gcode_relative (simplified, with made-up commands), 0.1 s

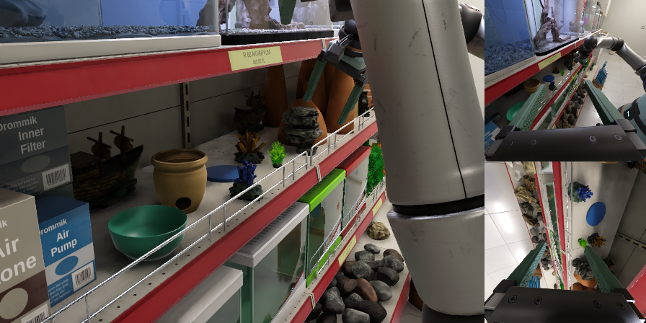R 524 -139 201, 41 -23 -88, 88 -13 45, 80. L 394 265 385, 43 -86 -26, -87 -47 12, 80. Camera 218 785 369, 46 -84 -29, -88 -48 0

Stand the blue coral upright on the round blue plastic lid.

T1 G91 G1 X8.8 Y6.9 Z-10.9 A4.4 B-3.3 C-4.8 S80.0
